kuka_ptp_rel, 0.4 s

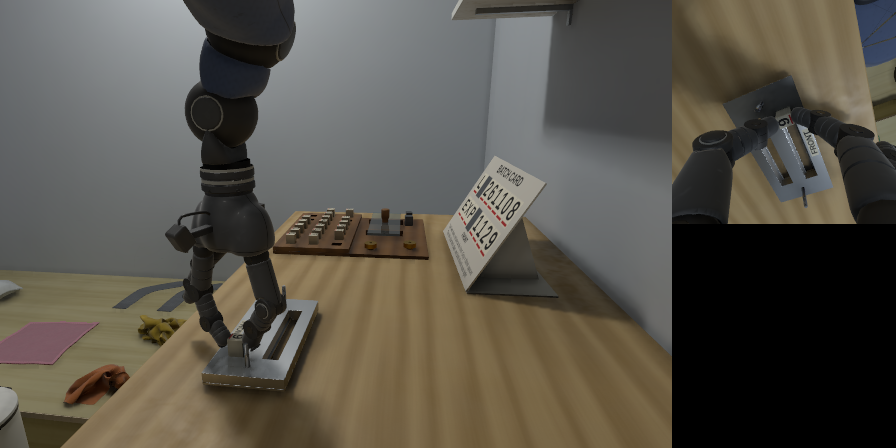R joints 94 125 -129 130 -63 -24 23, 151 -637 850, 0 0 -100, 40 91 0, 63, tips 0 -18 177, 15 17 178, -15 118 160. Torso joints 836. Base. Camera -299 -848 1122, 94 18 -27, 19 -98 -1

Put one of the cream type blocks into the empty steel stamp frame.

PTP_REL {A1 0.12, A2 -0.18, A3 -0.78, A4 -0.31, A5 0.70, A6 -0.29, A7 -0.32}
GRIP(48.4)
